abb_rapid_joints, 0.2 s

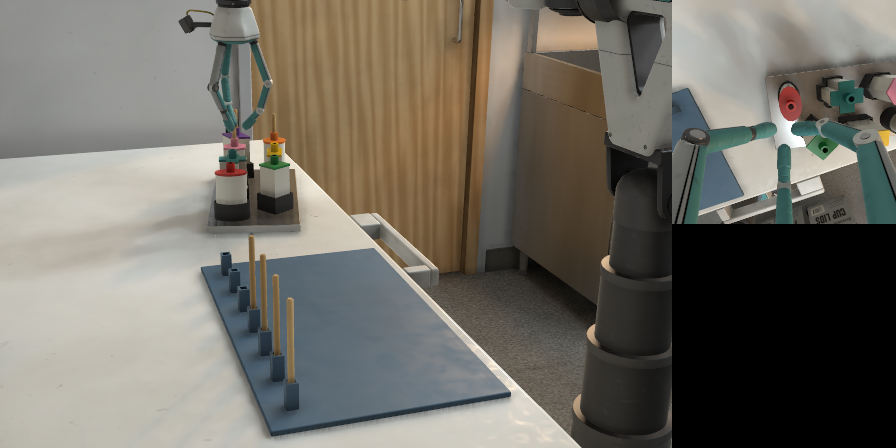R joints 84 70 -75 81 -95 98 -26, 525 -473 1059, 0 -2 -100, -81 -59 1, 19, tips 0 -16 200, 14 8 200, -14 8 200. Torso joints 430. Base. Camera 903 1022 1425, -33 -88 -34, -94 35 0
MoveAbsJ [83.8,70.4,-75.3,81.1,-95.4,98.0,-26.4], vmax, fine, tool0;
g_MoveTo 18.8;
Set_thumb [0.0,-15.8,199.8];
Set_index [13.7,7.8,199.7];
Set_middle [-13.6,8.1,199.8];
Set_torso [430.4];
Set_base [0.0,0.0,0.0];

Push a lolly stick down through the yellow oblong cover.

MoveAbsJ [86.1,64.7,-78.0,84.5,-94.1,97.9,-17.0], vmax, fine, tool0;
g_MoveTo 19.1;
Set_index [13.6,7.7,199.7];
Set_middle [-13.9,8.7,199.7];
Set_torso [427.7];
Set_base [0.1,0.1,0.0];
